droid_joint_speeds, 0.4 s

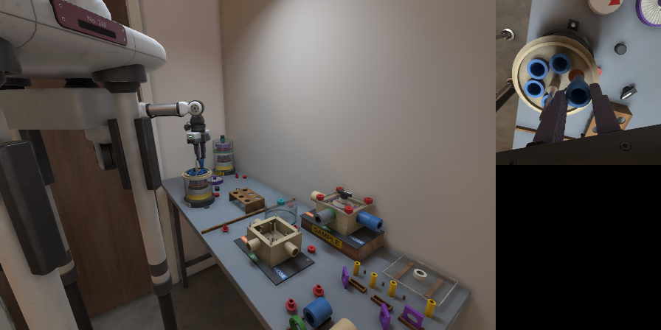R joints -45 103 80 123 74 91 30, 610 -126 212, 0 -1 -100, 94 -34 0, 28. Torso joints 673. Base. Camera -359 -486 491, 94 13 -31, 13 -99 -2

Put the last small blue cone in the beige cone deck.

[0.02, -0.11, 0.17, 0.06, 0.16, -0.06, -0.05, 0.77, -0.003, 0.000, 0.000, 0.000]
